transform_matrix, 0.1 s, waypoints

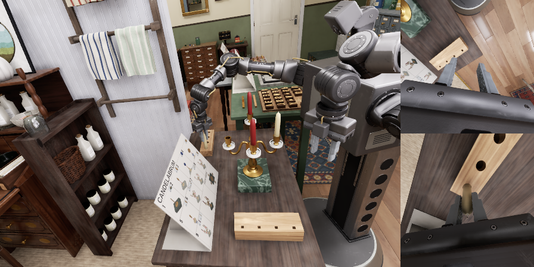R 606 -353 108, 0 0 -100, -89 -46 0, 19. L 339 259 361, -1 -3 -100, -40 92 -2, 41. Base. Camera 718 703 780, -8 -86 -51, -97 18 -15
right matrix: 0.456 -0.890 -0.002 0.606 -0.890 -0.456 0.001 -0.353 -0.002 0.001 -1.000 0.108; gripper: 0.019
left matrix: -0.918 -0.397 -0.007 0.339 -0.397 0.918 -0.029 0.259 0.018 -0.024 -1.000 0.361; gripper: 0.041
base: 0.000 0.000 0.000

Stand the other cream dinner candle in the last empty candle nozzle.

right matrix: 0.456 -0.890 0.001 0.606 -0.890 -0.456 0.001 -0.352 0.000 -0.001 -1.000 0.123; gripper: 0.009
left matrix: -0.914 -0.406 -0.006 0.340 -0.405 0.914 -0.026 0.259 0.016 -0.022 -1.000 0.361
